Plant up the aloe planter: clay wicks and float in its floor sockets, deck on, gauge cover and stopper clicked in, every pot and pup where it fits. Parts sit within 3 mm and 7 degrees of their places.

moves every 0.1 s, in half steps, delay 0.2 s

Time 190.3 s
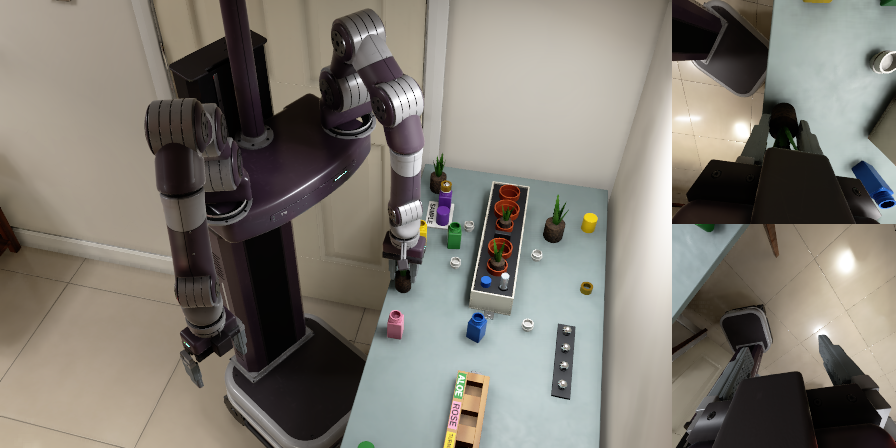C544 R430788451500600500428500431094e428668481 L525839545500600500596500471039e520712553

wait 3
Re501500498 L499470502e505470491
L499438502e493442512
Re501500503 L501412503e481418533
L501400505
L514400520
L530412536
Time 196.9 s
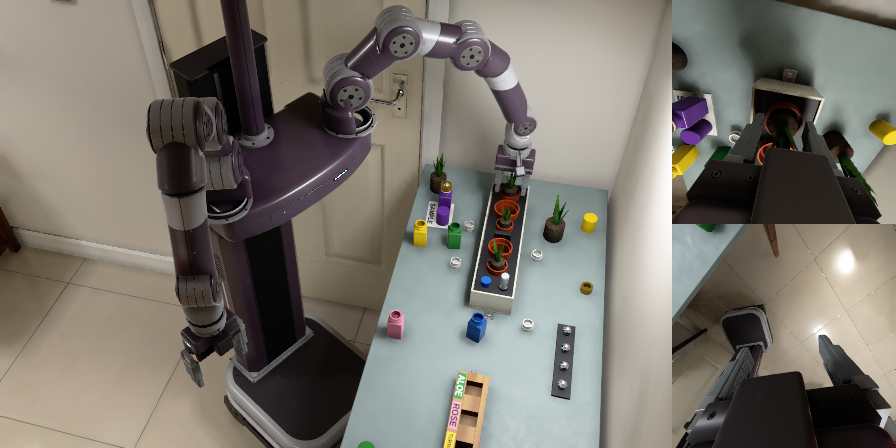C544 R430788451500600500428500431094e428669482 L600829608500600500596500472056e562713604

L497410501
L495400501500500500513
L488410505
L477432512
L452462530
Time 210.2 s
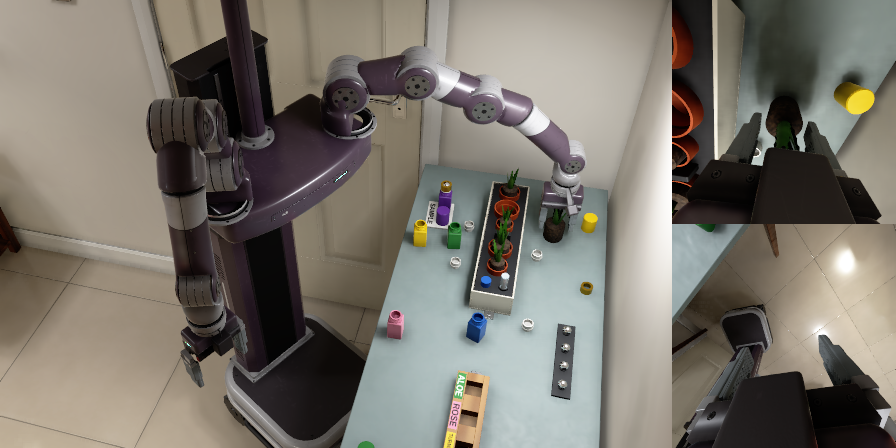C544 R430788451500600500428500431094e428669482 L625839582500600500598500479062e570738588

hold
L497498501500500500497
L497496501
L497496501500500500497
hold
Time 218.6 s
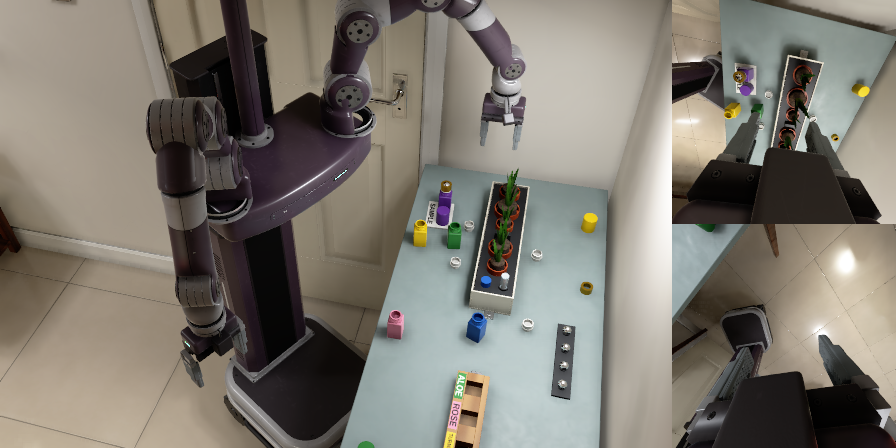C544 R430788451500600500428500431094e428669482 L586783600500600500596500472066e539674598

hold
hold
hold
hold
hold
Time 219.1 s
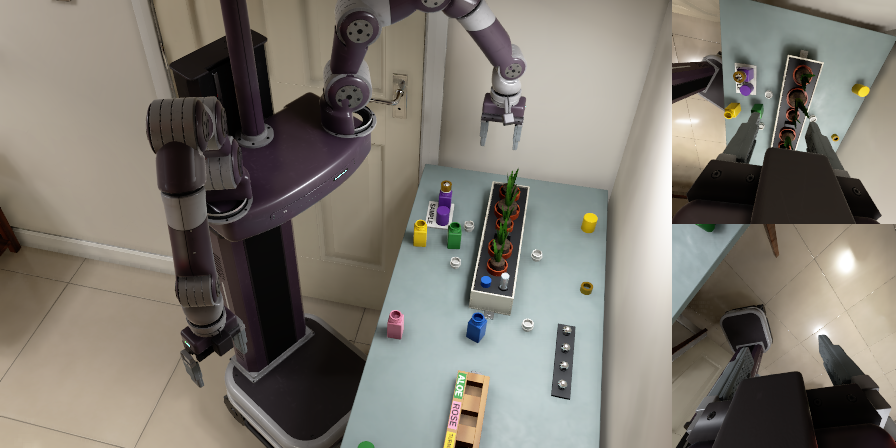C544 R430788451500600500428500431094e428669482 L586783600500600500596500472066e539674598

done
